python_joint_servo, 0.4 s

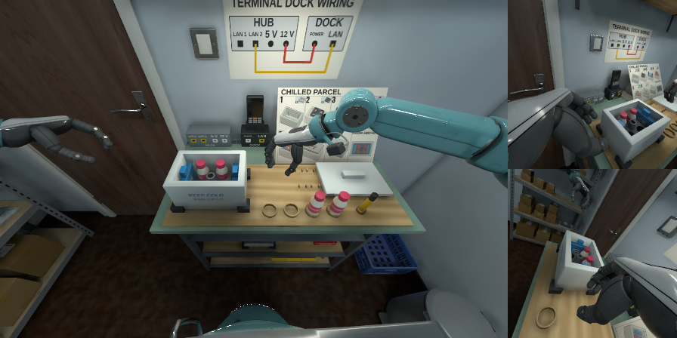R joints 92 49 -85 110 92 -51 9, 467 -93 181, -12 16 -98, 59 81 6, 37, tips 15 21 125, 22 72 125, 4 73 125. L joints 42 78 -23 93 -58 65 -172, 476 359 255, -13 -69 -71, -98 19 0, 39, tips 15 -20 124, 21 -74 125, 4 -74 125. Torso joints 319. Base. Head -3 47. Camera 144 -4 525, 68 -4 -73, -5 -100 0
right.servo_j([1.605, 0.848, -1.485, 1.923, 1.612, -0.886, 0.160])
right.gripper.move(0.037)
right.move_thumb(0.015, 0.021, 0.125)
right.move_index(0.022, 0.072, 0.125)
right.move_middle(0.004, 0.073, 0.125)
left.servo_j([0.731, 1.355, -0.396, 1.620, -1.021, 1.129, -3.004])
left.gripper.move(0.039)
left.move_thumb(0.015, -0.020, 0.124)
left.move_index(0.021, -0.074, 0.125)
left.move_middle(0.004, -0.074, 0.125)
torso.move(0.319)
base.move(0.000, 0.000, 0.000)
head.move(-0.052, 0.820)

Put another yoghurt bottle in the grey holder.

right.servo_j([1.446, 1.165, -1.412, 1.957, 1.917, -0.887, -0.009])
right.gripper.move(0.036)
left.servo_j([0.732, 1.354, -0.397, 1.619, -1.023, 1.130, -3.004])
head.move(-0.053, 0.820)
